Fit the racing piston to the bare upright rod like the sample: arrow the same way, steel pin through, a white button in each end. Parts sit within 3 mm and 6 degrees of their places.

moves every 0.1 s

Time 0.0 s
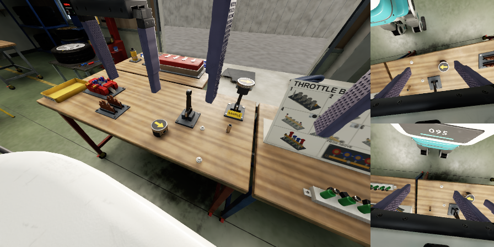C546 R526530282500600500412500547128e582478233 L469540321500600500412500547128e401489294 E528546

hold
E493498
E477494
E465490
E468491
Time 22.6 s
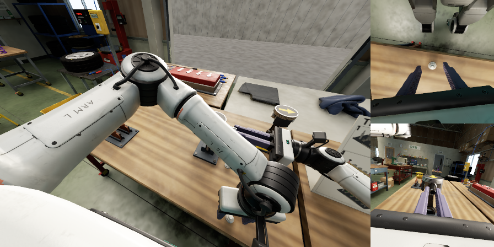C544 R545585328411500546546500589019e620577224 L537625269500600500402500518065e481530311 E519544

R490500505e494507506
R490500505e494507506
R490500505e494507506
R489500505e494506506
R490500505e494506505
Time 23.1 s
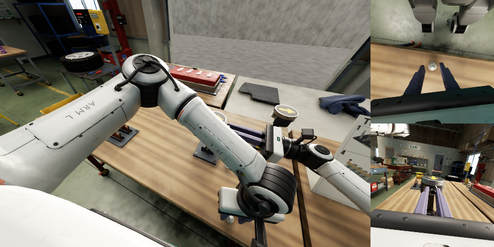C544 R539585331411500546546500589019e617580227 L537625269500600500402500518044e481531311 E519544

R494500503e496504503
Re498501501
hold
hold
R500500500500500500525 L499500500500500500460
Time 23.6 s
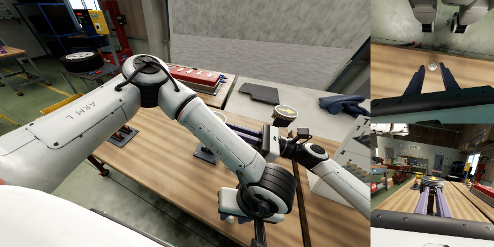C544 R538586332411500547547500589019e616581228 L537626269500600500402500518044e481531311 E519544

L500500500500500500460
L500500500500500500460
L500500500500500500464
hold
hold
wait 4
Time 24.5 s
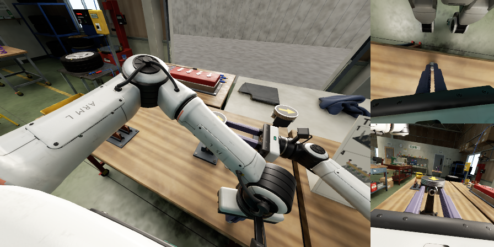C544 R538586332411500547547500589044e616581228 L537626269500600500402500517010e481531311 E519544

L500484500
L499469501498499499500
L497468506493496497500
L494475510488492495500
L494481512486491493500
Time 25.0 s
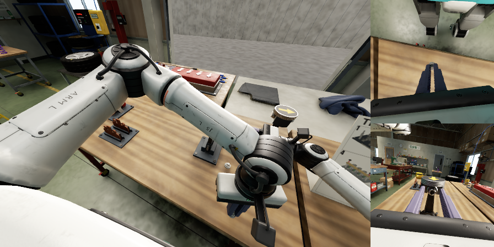C544 R538586332411500547547500589044e616581228 L536613271505599491401506511010e470527316 E519544

L494484512486491493500
L494484512486490493500
L494484512486490493500
L494485512486491493500
L495484513486491493500
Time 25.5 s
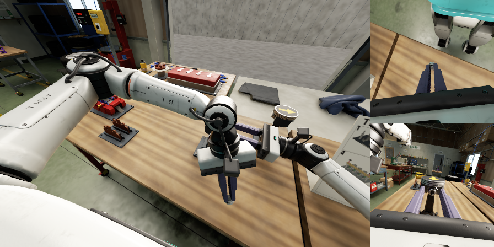C544 R538586332411500547547500589044e616581228 L533604278522592467403520489010e446534322 E519544

L495484513486491493500
L495485513486491493500
L495485513486490493500
L495485512485490493500
L495485512486491493500
